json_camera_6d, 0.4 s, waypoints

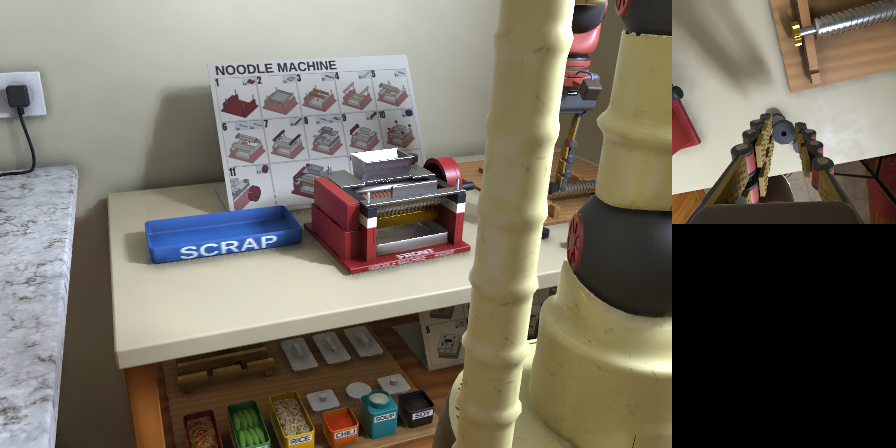R 367 -77 1050, -2 93 37, 99 -5 16, 26. Camera 432, 0 -92 -38
{"arm": {"position": [0.367, -0.077, 1.050], "rotation": [-0.162, -0.368, 0.916, 0.987, -0.046, 0.156], "gripper": 0.026}}

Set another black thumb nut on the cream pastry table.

{"arm": {"position": [0.433, -0.025, 1.070], "rotation": [0.099, -0.370, 0.924, 0.995, 0.043, -0.089], "gripper": 0.021}}
